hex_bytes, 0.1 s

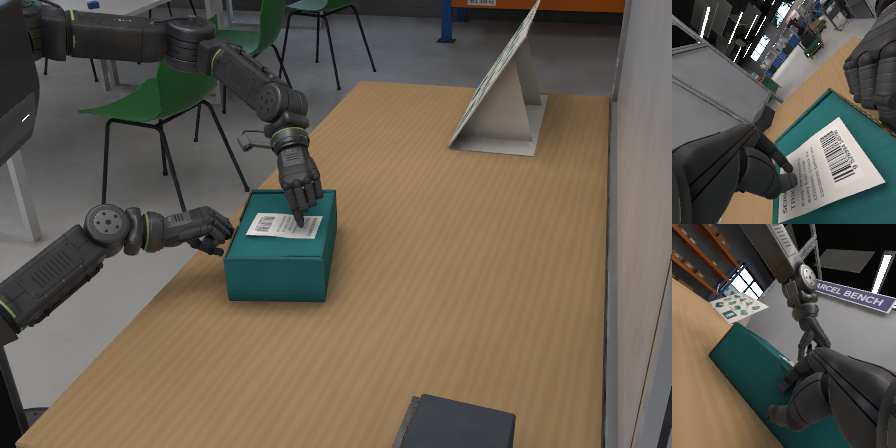R -211 615 1067, 56 78 27, 75 -62 24, 10, tips 12 23 105, 13 55 105, 5 37 62, -8 34 56, -18 33 50. L -81 570 1063, 17 97 -19, -10 21 97, 0, tips 13 -32 104, 14 -47 106, 5 -36 63, -8 -34 55, -18 -33 50. Base. Camera 664, -2 48 88, 100 4 0

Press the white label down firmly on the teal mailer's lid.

800800800800800800DF78008008008008008008008008008008008008008008008538137F1800800800F20800800800800800800800800800800800800800800800800800800
